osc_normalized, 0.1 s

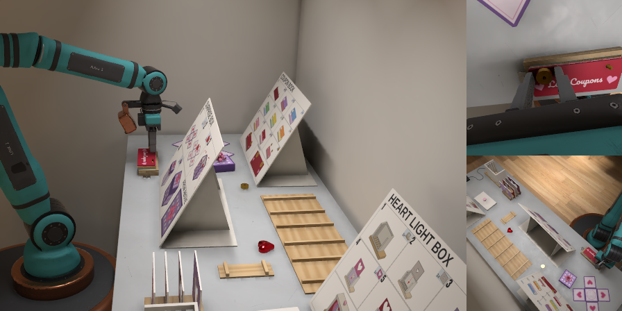R 412 47 50, 0 0 -100, -15 -99 0, 33. Base. Camera -43 -1736 727, 36 86 -36, 93 -37 3

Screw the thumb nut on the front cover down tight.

[0.000, 0.000, 0.000, 0.000, 0.000, 0.000, 0.39, 0.000, 0.000, 0.000]
